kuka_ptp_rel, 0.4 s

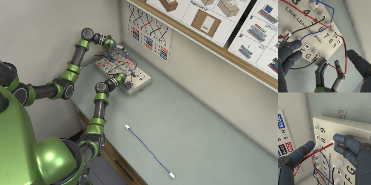R joints -46 37 57 89 43 88, 719 230 95, 80 5 -60, -60 -4 -80, 36, tips 0 -28 146, 12 25 146, -12 25 146. L joints 27 41 78 64 -84 121, 739 373 175, 38 -34 -86, 60 -62 51, 86, tips 0 52 145, 12 -51 146, -12 -52 146. Torso joints 520. Base. Camera 53 -606 1218, 43 49 -76, 75 -66 0

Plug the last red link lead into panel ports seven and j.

R: GRIP(21.6)
R: SET_thumb({thumb_x 0.0, thumb_y 21.3, thumb_z -2.0})
R: SET_index({index_x 0.0, index_y 1.1, index_z 0.5})
R: SET_middle({middle_x 0.0, middle_y 1.1, middle_z 0.3})
L: GRIP(86.2)
